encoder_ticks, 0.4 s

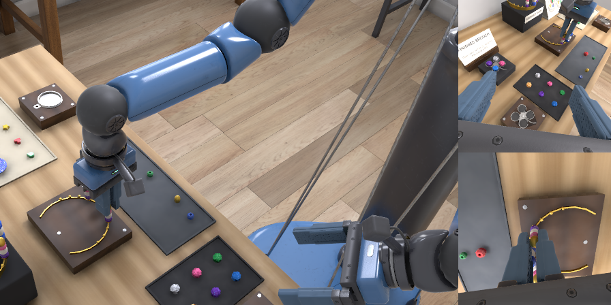R joints -9 37 53 0 -89 81, 636 -130 75, 0 0 -100, 95 31 0, 11. L joints 22 -6 120 53 -87 121, 492 190 222, 57 -63 -53, -74 -67 0, 94. Torso joints 747. Base. Camera 858 444 861, -44 -54 -72, -84 53 12
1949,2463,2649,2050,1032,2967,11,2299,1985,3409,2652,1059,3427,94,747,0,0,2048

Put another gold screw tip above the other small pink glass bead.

1949,2463,2646,2049,1035,3503,7,2298,1986,3408,2652,1059,3427,94,747,0,0,2048
